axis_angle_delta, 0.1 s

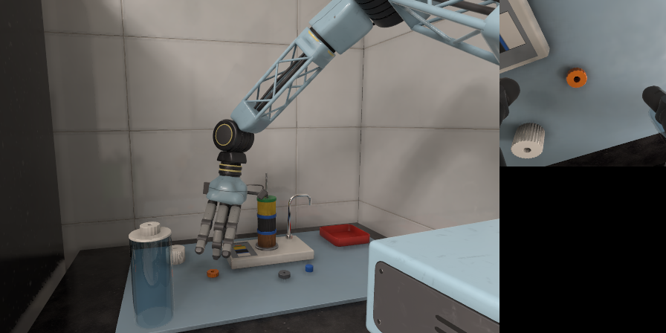R 762 189 106, -5 14 -99, -89 45 11, 128, tips 0 -77 177, 30 124 157, 0 74 178, -30 125 157. Camera -33 414 415, 93 -35 -13, -36 -93 -1

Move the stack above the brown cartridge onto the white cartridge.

position: -0.4 -2.0 1.2; rotation: 0.44 -0.36 -0.82 11.5; gripper: 11.3; thumb: 0.0 0.6 -0.1; index: 0.0 0.0 0.0; middle: 0.0 -1.1 -0.1; ring: 0.0 0.0 0.0
